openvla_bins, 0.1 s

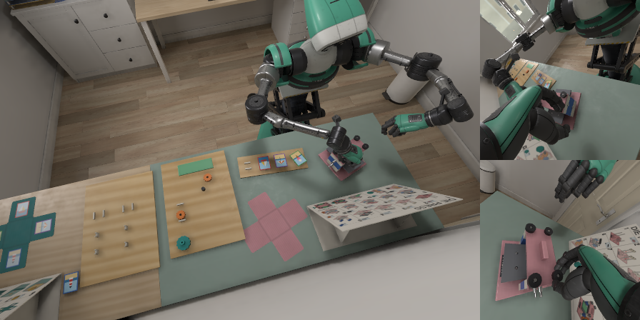R 450 -2 981, 2 43 90, 100 7 -6, 16, tips 15 32 124, 23 64 125, 6 64 124, -10 40 62, -21 40 56. L 631 -115 944, 4 43 90, 97 22 -14, 34, tips 15 -22 124, 23 -71 126, 7 -71 125, -10 -40 66, -22 -39 59. Base. Camera 1021, -4 -43 -90

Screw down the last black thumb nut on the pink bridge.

128 128 128 129 145 163 5 128 126 129 128 130 129 128 129 129 128 128 127 128 128 128 128 128 128 128 128 128 90 128 128 128 128 128 128 128 128 128 128 128 128 128 128 128 128 128 128
